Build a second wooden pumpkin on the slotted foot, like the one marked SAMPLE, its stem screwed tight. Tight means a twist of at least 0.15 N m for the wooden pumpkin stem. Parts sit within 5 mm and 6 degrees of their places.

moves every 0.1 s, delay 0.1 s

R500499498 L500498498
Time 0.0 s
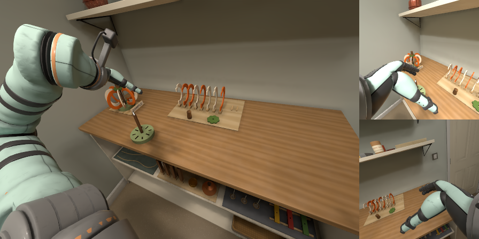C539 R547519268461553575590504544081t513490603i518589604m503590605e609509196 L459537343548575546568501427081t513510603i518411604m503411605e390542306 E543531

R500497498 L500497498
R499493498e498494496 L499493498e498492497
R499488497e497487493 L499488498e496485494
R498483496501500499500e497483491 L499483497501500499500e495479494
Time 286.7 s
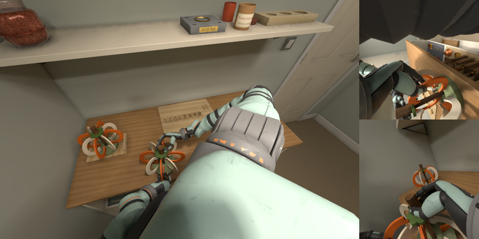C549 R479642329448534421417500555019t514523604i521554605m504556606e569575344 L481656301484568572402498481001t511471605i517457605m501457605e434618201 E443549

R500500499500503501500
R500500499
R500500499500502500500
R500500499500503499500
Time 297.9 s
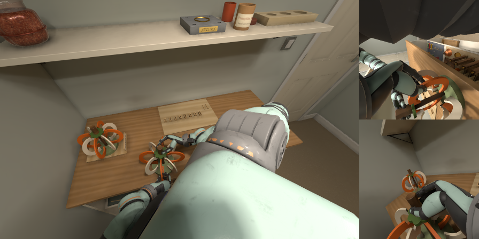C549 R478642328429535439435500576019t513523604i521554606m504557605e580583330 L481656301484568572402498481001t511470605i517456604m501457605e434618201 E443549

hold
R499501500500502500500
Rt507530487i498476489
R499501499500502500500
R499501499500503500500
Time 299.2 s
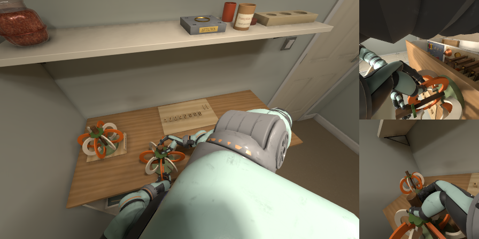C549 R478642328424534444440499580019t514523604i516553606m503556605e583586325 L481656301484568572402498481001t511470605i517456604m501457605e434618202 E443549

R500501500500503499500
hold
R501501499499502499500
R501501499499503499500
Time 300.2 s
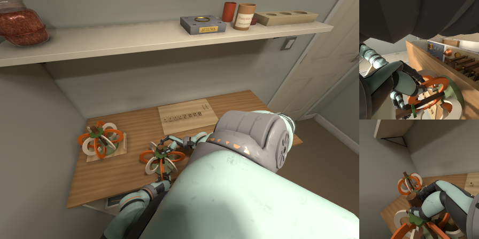C549 R478642328422534447444500583019t514523604i516554606m503556605e584587322 L481656301484568572402498481001t511470605i517456604m501456605e434618202 E443549

R500500499500501500500t500499500i500502500m500502500 L499499499t500501500i500498500m499498500
Rt499499500i500502500m500502500 L499498499t500501500i500497500m500497500
R500497500t499498500i499502500m500502500 L499497499t500502500i500496500m499497500
R504496502t499492500i500510499m500508500 L500494496t501507500i500490501m500489500
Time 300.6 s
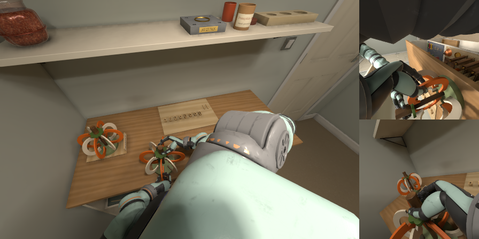C549 R478642328422534448444500583025t514520604i517557606m503559605e584588321 L481656301484568572402498481006t511473605i517455604m501454606e434618201 E443549

R509494504t499489500i500511499m500510500 L501490493t501512499i500485501m501488499
R514488507t499492500i501509499m500507500 L501485491i500486501m502487500
R517483508i501504500 L501479490m502490500
R519479508 L500474491t501503500m502494500
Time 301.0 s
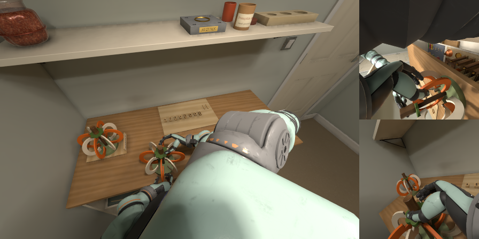C549 R482640330422534448445500583043t513511604i517567605m503567606e586583322 L482652298484568572402498481027t512482604i517441605m501443605e434618199 E443549

R519477508 L499473494i500498500
R515479506 L499476497
R512483504t500501500 L499480499
R508487503 L499486499
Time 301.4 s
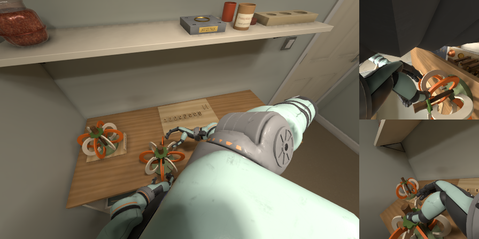C549 R490631334422535448445500583045t513510604i517568605m503567606e591570324 L482641296484568572402498481036t513485604i517437605m503437605e432618198 E443549

R504491502 L499491499
R502494500 L499495499
hold
hold
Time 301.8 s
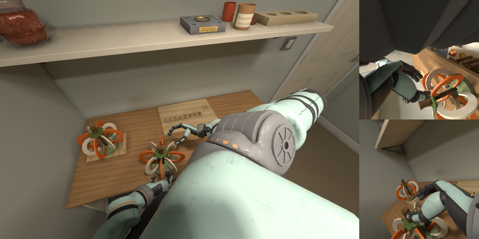C549 R493627335422534448445500583044t513511604i517568605m503567606e592565325 L482637296484568572402498481036t513485604i517437605m503437605e431617199 E443549

hold
R499499499
hold
hold
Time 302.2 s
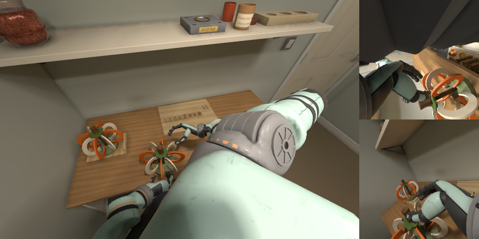C549 R493627335422534448445500583044t513511604i517568605m503567606e592565325 L482637296484568572402498481036t513485604i517437605m503437605e431617199 E443549

hold
hold
hold
hold
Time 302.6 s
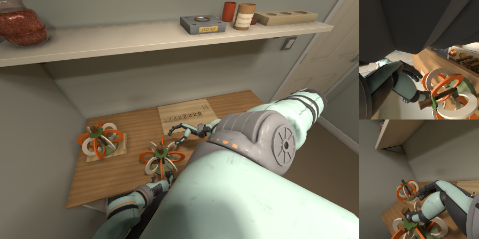C549 R493627335422534448445500583044t513511604i517568605m503567606e592565325 L482637296484568572402498481036t513485604i517437605m503437605e431617199 E443549

done
